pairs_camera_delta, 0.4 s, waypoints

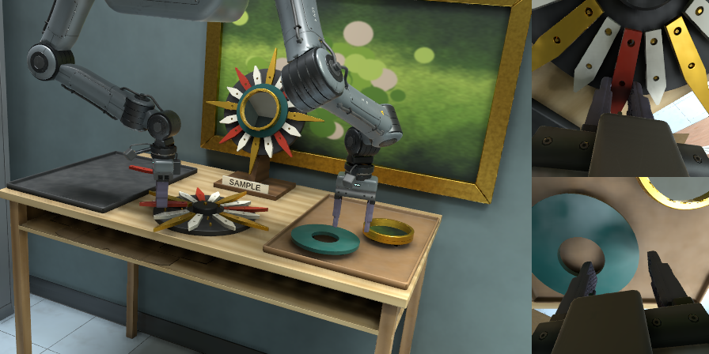R 209 114 1373, -9 96 28, 97 14 -18, 65. L -280 64 1503, -9 96 28, 23 29 -93, 23. Base. Camera 1358, 9 -95 -28

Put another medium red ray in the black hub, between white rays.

R: position x=+0 y=+0 z=+0 | L: position x=-2 y=+4 z=+0 rotation rx=+0.0 ry=-0.1 rz=+0.0 grip=-10
